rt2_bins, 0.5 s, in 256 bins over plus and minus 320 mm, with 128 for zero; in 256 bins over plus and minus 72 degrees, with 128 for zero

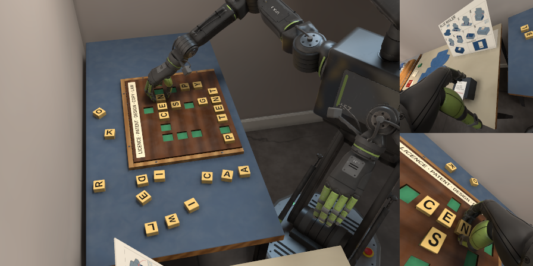R 258 -661 33, 0 -1 -100, 81 -59 0, 29, tips 14 25 124, 23 69 125, 6 69 125, -10 43 56, -22 42 51. L 401 78 222, 1 0 -100, -100 0 -1, 96, tips 15 12 123, 21 -106 124, 4 -106 125, -13 -107 122, -28 -104 102. Base. Camera 1033 221 1016, -53 -47 -71, -67 75 0

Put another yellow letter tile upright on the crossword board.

0 128 128 129 128 128 128 171 128 121 130 128 132 129 128 132 129 128 128 128 128 128 128 128 128 128 128 128 128 0 128 128 128 128 128 128 128 128 128 128 128 128 128 128 128 128 128 128
